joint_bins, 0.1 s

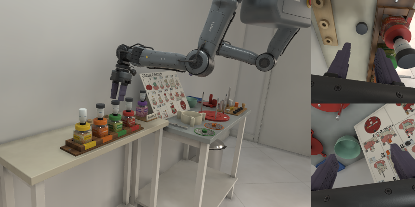R joints 17 0 -24 92 2 -93 22, 546 -85 1051, 28 0 -96, 0 100 0, 94. L joints 0 12 27 91 0 -94 79, 374 540 964, -6 19 -98, -96 -28 1, 44. Torso joints 645. Base. Camera -638 964 1220, 82 -52 -24, -52 -85 7

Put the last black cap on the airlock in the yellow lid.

128 128 128 128 128 128 128 255 131 129 125 112 134 139 134 120 128 128 128 128
